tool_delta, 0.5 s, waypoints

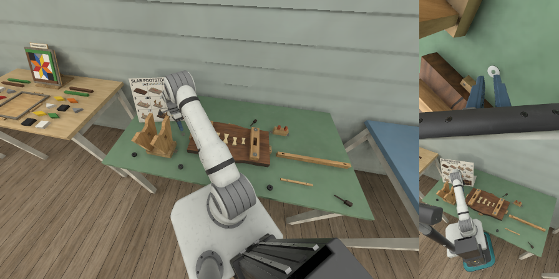R -193 727 616, 23 90 -38, -45 44 78, 14. Base. Camera 777, 0 81 58, 100 0 0

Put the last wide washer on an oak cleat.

R499486514448506522531 B500500500
